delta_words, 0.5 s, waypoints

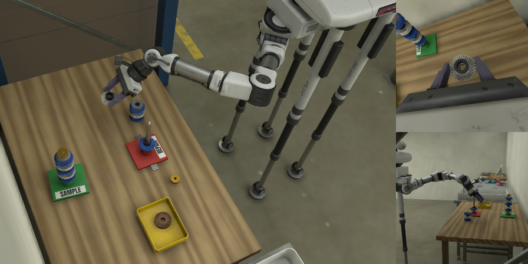R -137 1281 1043, -66 70 -25, -36 -1 93, 57. Camera 1457, 11 81 58, 99 -14 0

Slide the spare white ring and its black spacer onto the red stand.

R right 133 up 64 near 100 ccw 6 close 6
